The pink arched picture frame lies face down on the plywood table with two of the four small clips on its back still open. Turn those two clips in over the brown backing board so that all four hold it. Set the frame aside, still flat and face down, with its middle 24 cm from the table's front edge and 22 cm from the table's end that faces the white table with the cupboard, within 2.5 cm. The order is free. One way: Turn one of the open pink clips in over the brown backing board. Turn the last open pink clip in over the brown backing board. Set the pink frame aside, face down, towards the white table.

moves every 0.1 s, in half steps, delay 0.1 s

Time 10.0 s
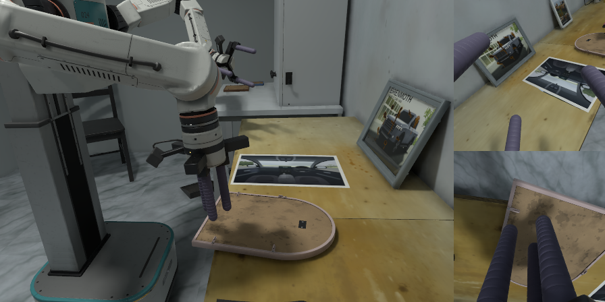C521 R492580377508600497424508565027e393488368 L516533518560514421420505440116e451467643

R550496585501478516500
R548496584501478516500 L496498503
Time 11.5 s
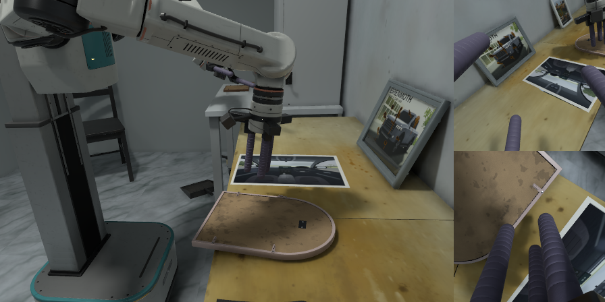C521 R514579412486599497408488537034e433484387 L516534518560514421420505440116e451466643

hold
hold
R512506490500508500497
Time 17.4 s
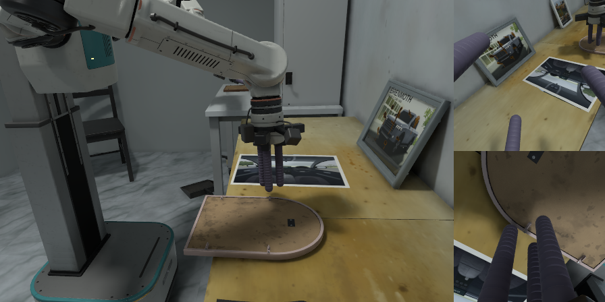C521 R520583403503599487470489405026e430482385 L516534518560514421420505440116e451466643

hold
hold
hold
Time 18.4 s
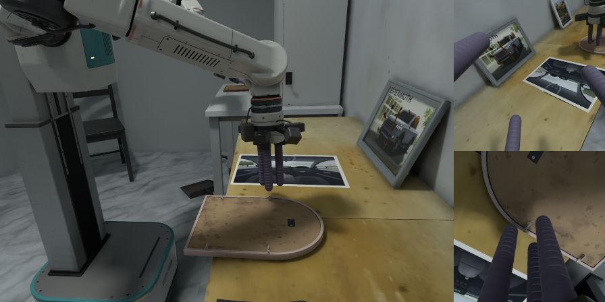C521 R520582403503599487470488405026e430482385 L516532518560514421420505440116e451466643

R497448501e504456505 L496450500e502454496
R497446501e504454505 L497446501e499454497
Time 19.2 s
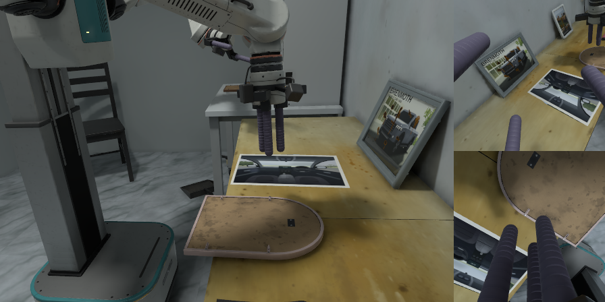C521 R520560402503599487470489405026e430460385 L516511518560514421420505440116e451444643

R497490501
hold
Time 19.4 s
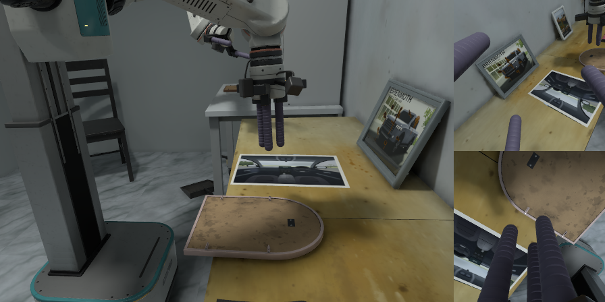C521 R520560402503599487470489405026e430459385 L516510518560514421420505440116e451443643

hold
hold
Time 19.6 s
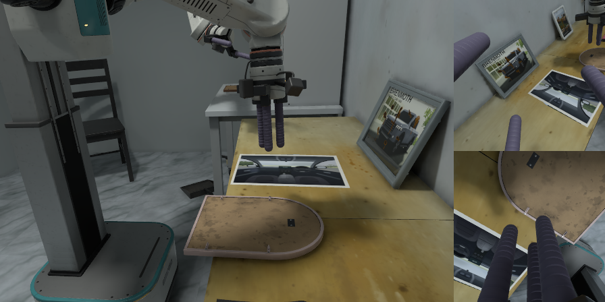C521 R520560402503599487470488405026e430459385 L516511518560514421420505440116e451443643

hold
R487502495496496491503
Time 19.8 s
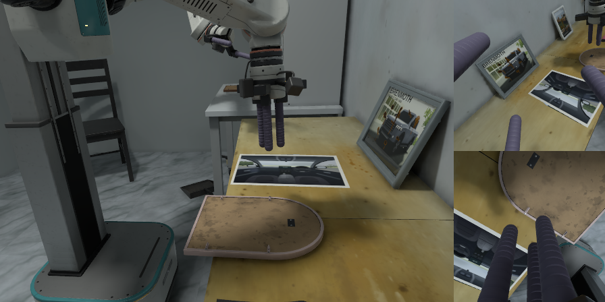C521 R520560402503599487470489405026e430459385 L516510518560514421420505440116e451443643

R475508491491490482507
R465512486489486474500
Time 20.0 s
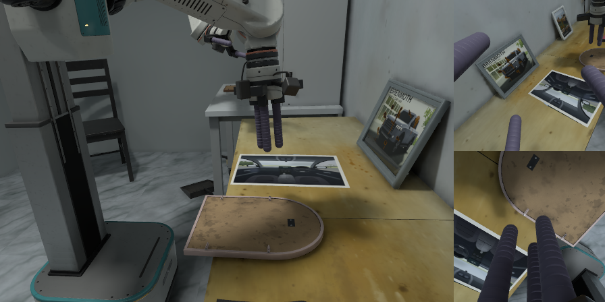C521 R518561401510598484472487405033e425459381 L516510518560514421420505440116e451443643

R459512483486484470505
R457514484487482468500
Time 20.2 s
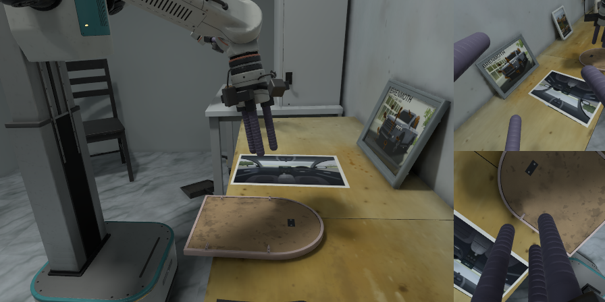C521 R514562400519596481475486404038e421459379 L516510518560514421420505440116e451443643

R456514486487480468504
R457516487486482470500
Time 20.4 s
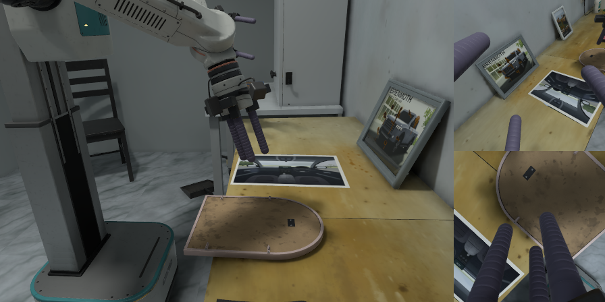C521 R510564398532592478481484403042e412461374 L516510518560514421420505440116e451443643

R457516487486482470504
R457514487487482468500
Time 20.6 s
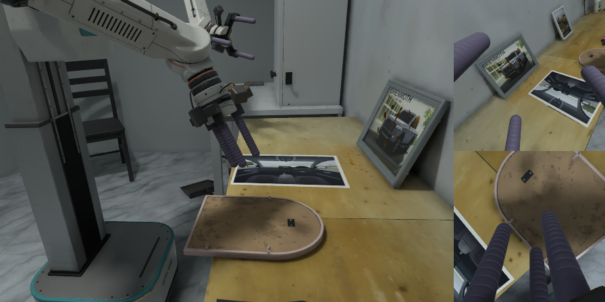C521 R505566396544587476485481403046e403463371 L516510518560514421420505440116e451443643

R459514487487482468505
R462514487488484471500
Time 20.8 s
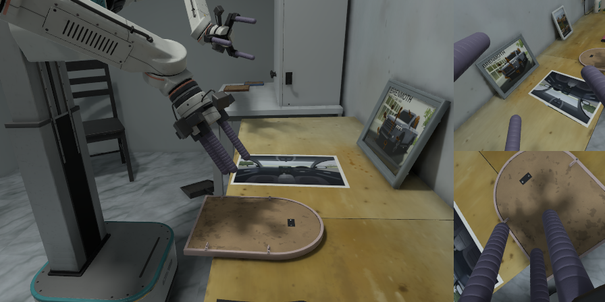C521 R501567395555580476490478403050e394466368 L516510518560514421420505440116e451443643

R464514488487484473500
R467514489488486476504
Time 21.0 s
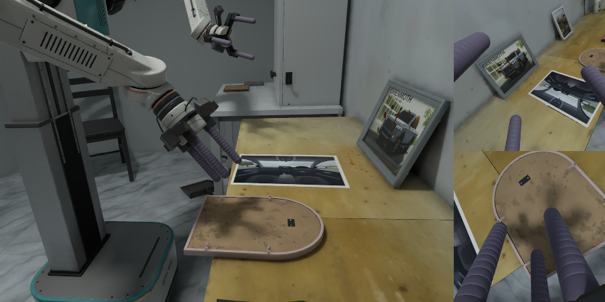C521 R496570393567570477494474404051e383470367 L516510518560514421420505440116e451443643

R468512492490486477500
R471510491490488477500
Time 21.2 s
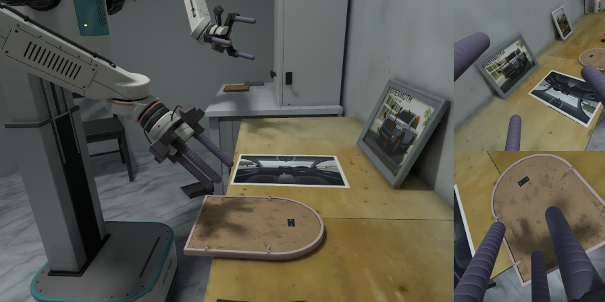C521 R492572392574564478496471404055e378471367 L516510518560514421420505440116e451443643

R470512493491488479505
R472510494491488479500
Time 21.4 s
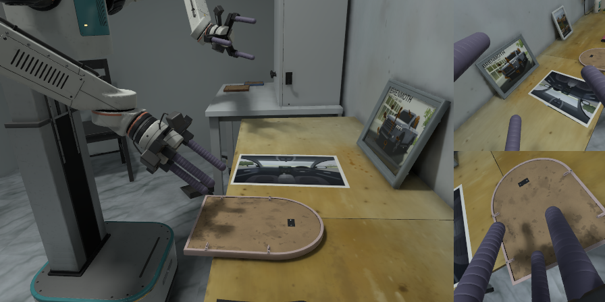C521 R490573391578558479498468405059e376471367 L516510518560514421420505440116e451443643

R471510491491488479500
R472512494491488479504
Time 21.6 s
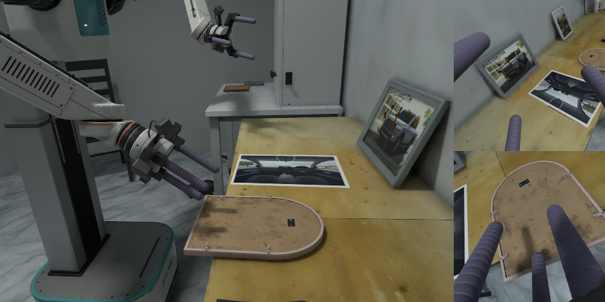C521 R487574390583552480499465406060e374472367 L516510518560514421420505440116e451443643

R472512494491488479500
R469512495491488479500
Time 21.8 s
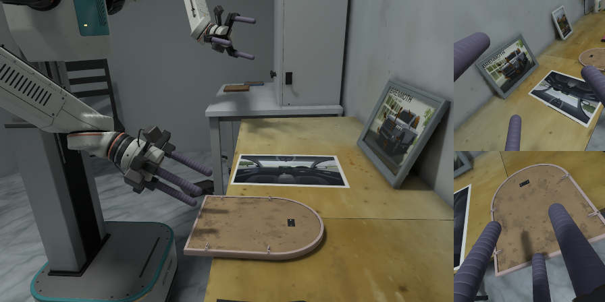C521 R484576389588544482501462407064e374472367 L516510518560514421420505440116e451443643

R467510494489488478504
R465512493488486476500
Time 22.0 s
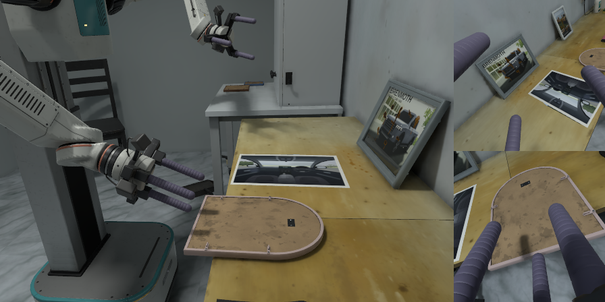C521 R479578388593535486502458409068e375474367 L516510518560514421420505440116e451443643

R463516494489484474500e535524503
R472526497492488473500e555538507
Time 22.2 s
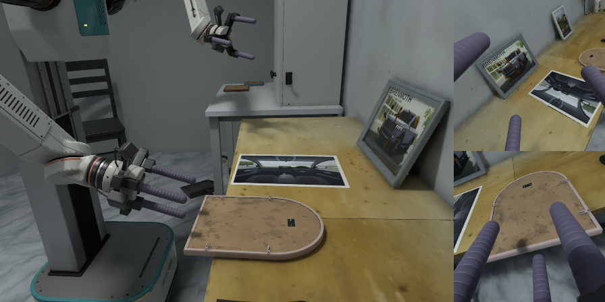C521 R475580387596525490503454411068e379476367 L516510518560514421420505440116e451443643

R486536497493492474500e583552514
R494542499493494474500e587566523
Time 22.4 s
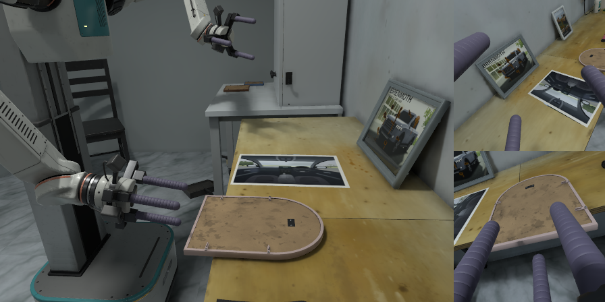C521 R473584386599515493502452412068e387482369 L516510518560514421420505440116e451443643

R500546500495498475503e582580534
R502548501498500478500
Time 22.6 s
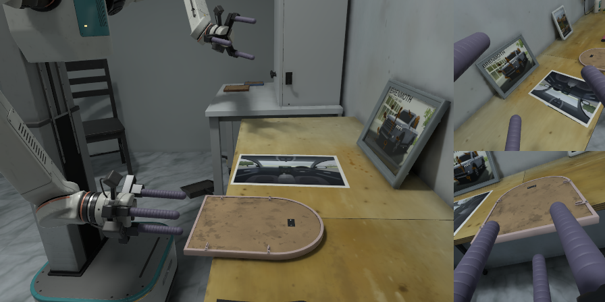C521 R473588386600508495500451413068e392486370 L516510518560514421420505440116e451443643

R504530502499502486500
hold
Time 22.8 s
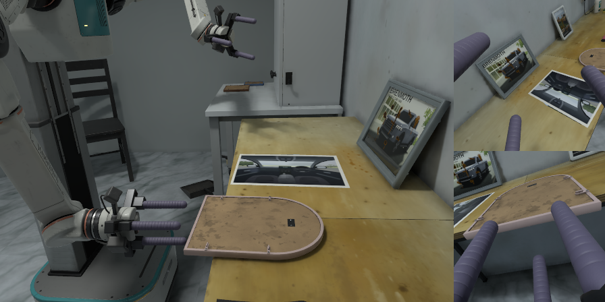C521 R474593386600501496496451413071e399495374 L516510518560514421420505440116e451443643

hold
hold
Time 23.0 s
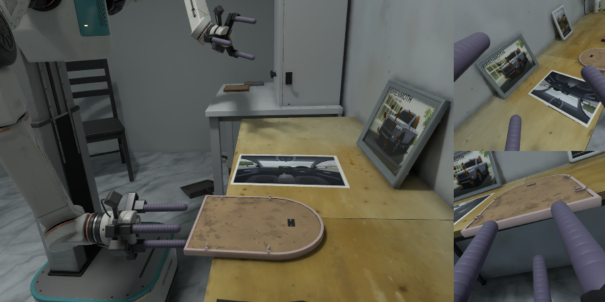C521 R474594386600499495495450413071e401498376 L516510518560514421420505440116e451443643

hold
hold
hold
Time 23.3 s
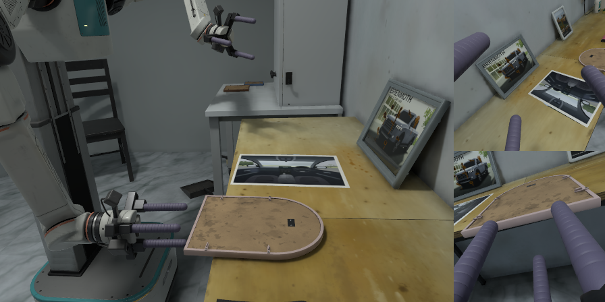C521 R474594386600500494495450413071e401497376 L516510518560514421420505440116e451443643

R518498500500500500491
R539498498499500502484
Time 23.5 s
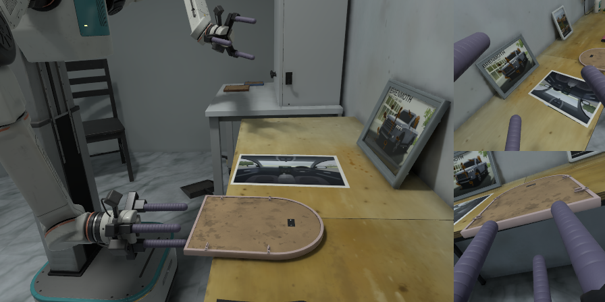C521 R474594386600500494495450413071e401497376 L516510518560514421420505440116e451443643

R548498498
R544498498500500500491
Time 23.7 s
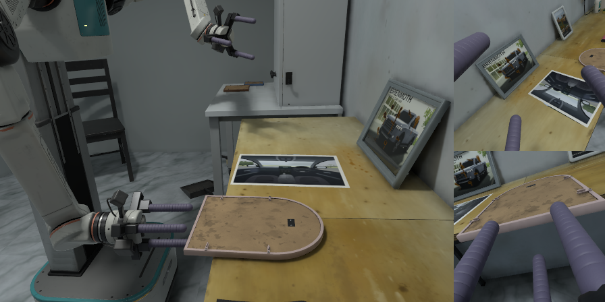C521 R478594386600500494495450413059e403497376 L516510518560514421420505440116e451443643

R537498499
R532498499
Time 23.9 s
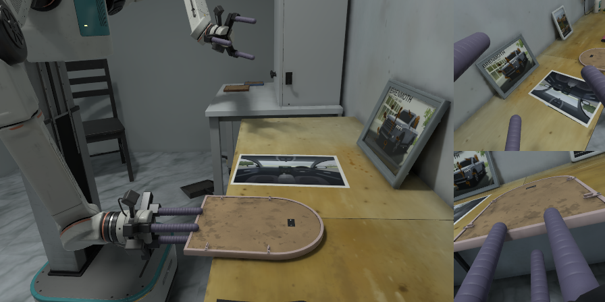C521 R483594386600500494495450413050e405498377 L516510518560514421420505440116e451443643

R518498500
R504498500
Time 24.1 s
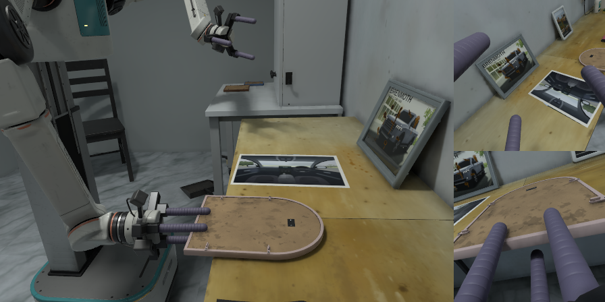C521 R487594386600500494495450413050e407498378 L516510518560514421420505440116e451443643

hold
R499496502500500500471
